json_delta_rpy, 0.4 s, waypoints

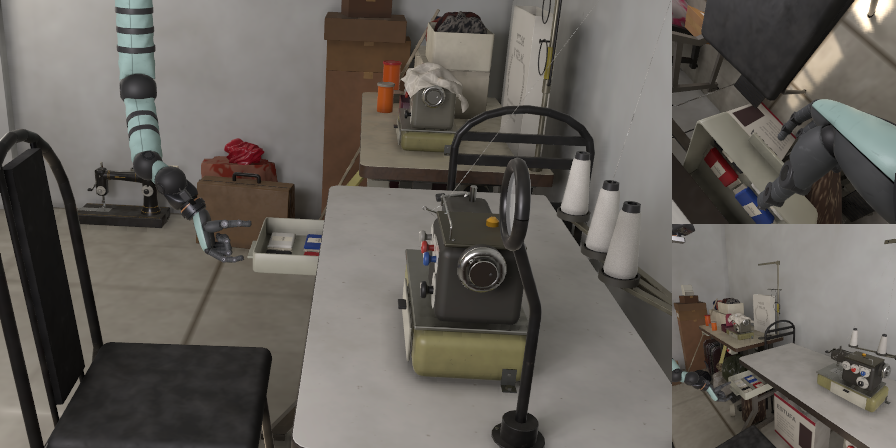R 308 -257 12, 98 -5 -17, -18 -30 -94, 55, tips 15 -9 124, 23 75 125, 5 45 63, -12 43 55, -28 40 51. Base. Camera 585 -2005 742, -3 94 -35, 100 4 4

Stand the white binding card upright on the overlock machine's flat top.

{"arm": {"position": {"x": -6.6, "y": 5.1, "z": 32.6}, "rotation": {"roll": -21.9, "pitch": 14.6, "yaw": 19.5}, "thumb": {"thumb_x": 0.2, "thumb_y": -0.8, "thumb_z": -0.1}, "index": {"index_x": 0.2, "index_y": 0.2, "index_z": 0.0}, "middle": {"middle_x": 0.0, "middle_y": -0.7, "middle_z": 0.8}, "ring": {"ring_x": 0.2, "ring_y": -0.8, "ring_z": 0.5}, "little": {"little_x": 0.2, "little_y": 0.1, "little_z": 0.0}}, "base": {"forward": 0.1, "left": 0.0, "turn_left": 0.0}}
